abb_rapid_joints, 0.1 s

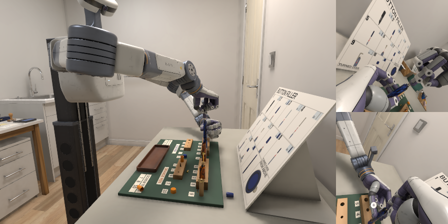R joints 85 45 -96 109 67 -36 25, 543 -45 958, 9 18 -98, 63 75 20, 0, tips 21 44 80, 18 45 123, 6 44 74, -10 40 67, -22 39 60. L joints 67 29 -110 73 38 41 121, 544 -42 898, -39 -92 0, -92 39 1, 10, tips 15 -35 124, 24 -60 125, 6 -60 125, -10 -43 56, -22 -42 51. Torso joints 696. Base. Camera 570 -825 1121, -22 96 -18, 97 22 -3
T_ROB_R: MoveAbsJ [84.7,44.6,-95.7,109.5,67.3,-35.7,25.3], vmax, fine, tool0;
T_ROB_R: g_MoveTo 0.0;
T_ROB_R: Set_thumb [21.0,43.9,80.3];
T_ROB_R: Set_index [17.7,44.7,123.4];
T_ROB_R: Set_middle [6.2,43.5,74.0];
T_ROB_R: Set_ring [-10.4,39.8,66.5];
T_ROB_R: Set_little [-22.2,38.9,59.9];
T_ROB_L: MoveAbsJ [66.7,28.7,-109.6,72.9,38.4,40.9,121.3], vmax, fine, tool0;
T_ROB_L: g_MoveTo 9.9;
T_ROB_L: Set_thumb [14.8,-35.0,124.1];
T_ROB_L: Set_index [24.1,-59.7,125.2];
T_ROB_L: Set_middle [5.7,-60.1,125.4];
T_ROB_L: Set_ring [-10.4,-43.4,55.6];
T_ROB_L: Set_little [-22.3,-41.6,50.7];
Set_torso [695.7];
Set_base [0.0,0.0,0.0];

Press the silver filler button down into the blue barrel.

T_ROB_R: MoveAbsJ [83.7,44.1,-96.7,108.3,67.2,-35.6,24.7], vmax, fine, tool0;
T_ROB_R: Set_thumb [21.0,44.5,80.2];
T_ROB_R: Set_index [16.7,48.6,124.5];
T_ROB_R: Set_middle [6.3,43.5,73.9];
T_ROB_R: Set_ring [-10.3,39.9,67.1];
T_ROB_R: Set_little [-22.1,38.9,59.8];
T_ROB_L: MoveAbsJ [66.9,28.5,-109.7,72.5,38.4,41.1,121.8], vmax, fine, tool0;
T_ROB_L: g_MoveTo 0.0;
T_ROB_L: Set_thumb [15.9,-44.4,121.3];
T_ROB_L: Set_index [22.7,-54.4,123.4];
T_ROB_L: Set_middle [6.0,-55.1,123.1];
T_ROB_L: Set_ring [-10.2,-42.8,55.8];
T_ROB_L: Set_little [-21.8,-41.6,51.0];
Set_torso [694.7];
Set_base [0.0,-0.2,0.0];
